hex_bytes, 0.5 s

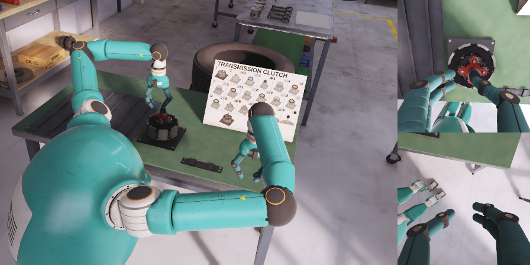R 224 773 891, 1 100 1, 100 0 -7, 32, tips 0 -25 145, 12 24 146, -12 24 147. L -108 795 1329, 1 100 1, 96 0 -28, 29, tips 0 23 145, 12 -23 147, -12 -23 146. Base. Camera 945, 5 57 82, 100 -8 0

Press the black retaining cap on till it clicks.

800800800800800800BF380080080080080080080080080080381B79E800800800C0280081D811800800800800800800800800800
